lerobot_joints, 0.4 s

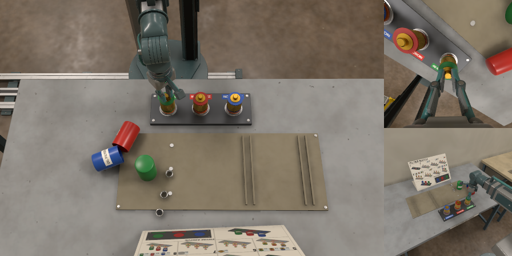R joints -6 90 24 22 2 -88 -34, 558 63 103, 2 4 -100, 64 -77 -2, 15. Torso joints 697. Base. Camera 1167 167 1167, -42 -2 -91, 0 100 -2
{"j1.pos": -6.1, "j2.pos": 89.9, "j3.pos": 23.9, "j4.pos": 21.8, "j5.pos": 2.1, "j6.pos": -88.4, "j7.pos": -33.9, "grip.pos": 15, "t1.pos": 697.5, "forward.pos": 0.0, "left.pos": 0.0, "turn_left.pos": 0.0}

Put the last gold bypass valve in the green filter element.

{"j1.pos": -6.2, "j2.pos": 89.7, "j3.pos": 25.0, "j4.pos": 22.8, "j5.pos": 2.1, "j6.pos": -88.1, "j7.pos": -33.8, "grip.pos": 11, "t1.pos": 697.6, "forward.pos": 0.0, "left.pos": -0.1, "turn_left.pos": 0.0}
